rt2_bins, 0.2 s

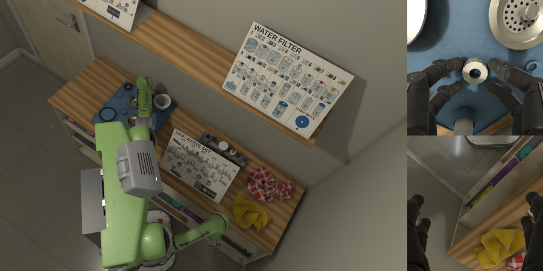R 362 -140 197, 0 0 -100, 0 100 0, 126, tips 18 -74 147, 18 74 147, -18 74 147, -18 -74 147. L 143 747 34, 0 0 -100, 1 100 0, 32, tips 18 24 147, 18 -24 147, -18 -24 147, -18 24 147. Base. Camera 91 -370 1775, 19 43 -88, 97 -20 12

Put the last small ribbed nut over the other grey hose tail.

0 128 128 128 128 128 128 0 128 128 128 128 128 128 128 128 128 128 128 128 128 128 122 128 128 128 226 128 126 128 128 130 127 128 130 127 128 126 127 128 128 128
